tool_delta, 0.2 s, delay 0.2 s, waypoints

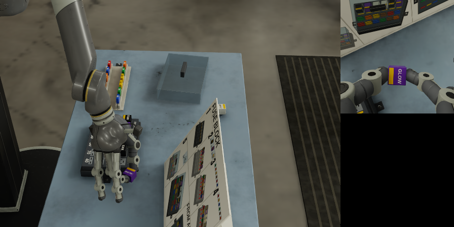R -118 1042 1003, 32 93 -17, -47 0 -88, 21, tips 0 -24 175, 30 96 176, 0 21 177, -30 95 176. Camera 2027, 0 64 77, 100 0 0

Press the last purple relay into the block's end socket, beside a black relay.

R487487495513500467486t500522491i500500500m500467484r500500500
